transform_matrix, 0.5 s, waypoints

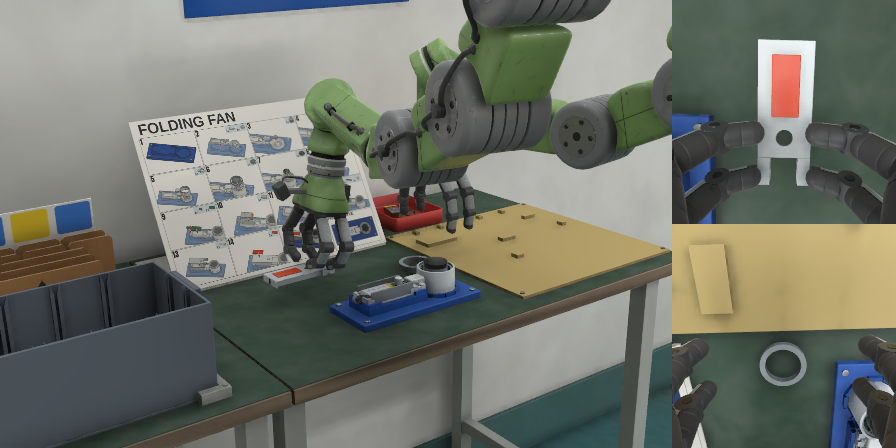R 535 -225 871, 0 0 -100, -98 21 0, 112, tips 19 -64 147, 18 64 147, -18 63 147, -18 -64 147. L 591 16 831, 4 19 -98, 98 -20 0, 26, tips 18 21 130, 18 -21 130, -18 -24 132, -18 24 132. Base. Camera -369 913 1327, 68 -67 -31, -71 -70 -3
right matrix: -0.213 -0.977 0.002 0.535 -0.977 0.213 -0.002 -0.225 0.002 -0.002 -1.000 0.871; gripper: 0.112; thumb: 0.019 -0.064 0.147; index: 0.018 0.064 0.147; middle: -0.018 0.063 0.147; ring: -0.018 -0.064 0.147
left matrix: 0.193 0.980 0.043 0.591 0.961 -0.198 0.194 0.016 0.199 0.004 -0.980 0.831; gripper: 0.026; thumb: 0.018 0.021 0.130; index: 0.018 -0.021 0.130; middle: -0.018 -0.024 0.132; ring: -0.018 0.024 0.132
base: 0.000 0.000 0.000

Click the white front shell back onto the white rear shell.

right matrix: -0.213 -0.977 0.002 0.534 -0.977 0.213 -0.002 -0.225 0.001 -0.003 -1.000 0.872; gripper: 0.080; thumb: 0.019 -0.051 0.147; index: 0.018 0.043 0.146; middle: -0.018 0.041 0.146; ring: -0.018 -0.043 0.147
left matrix: 0.208 0.977 0.042 0.479 0.961 -0.212 0.177 -0.035 0.182 0.004 -0.983 0.857; index: 0.018 -0.021 0.131; middle: -0.018 -0.013 0.126; ring: -0.018 0.012 0.126
